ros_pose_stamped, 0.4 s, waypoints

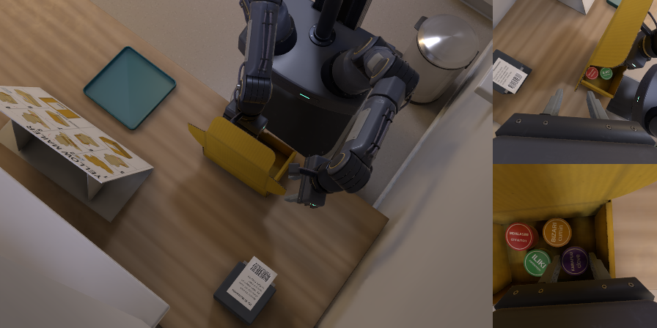R 486 -12 36, 26 -2 -97, -6 -100 0, 53. L 586 198 209, 13 -41 -90, -94 -34 2, 46. Base. Camera 1006 247 1513, -30 -13 -95, -53 85 5
right_pose: {position: {x: 0.4864, y: -0.0116, z: 0.0363}, orientation: {x: 0.991, y: -0.028, z: 0.129, w: 0.005}}
right_gripper: {position: 0.0535}
left_pose: {position: {x: 0.5860, y: 0.1977, z: 0.2089}, orientation: {x: 0.801, y: -0.557, z: 0.174, w: 0.134}}
left_gripper: {position: 0.0459}
base: {forward: 0.0000, left: 0.0000, turn_left: 0.000}

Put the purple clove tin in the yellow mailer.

right_pose: {position: {x: 0.4854, y: -0.0118, z: 0.0309}, orientation: {x: 0.991, y: -0.027, z: 0.131, w: 0.006}}
right_gripper: {position: 0.0665}
left_pose: {position: {x: 0.5857, y: 0.1971, z: 0.2091}, orientation: {x: 0.805, y: -0.552, z: 0.174, w: 0.134}}
base: {forward: 0.0000, left: -0.0001, turn_left: 0.000}
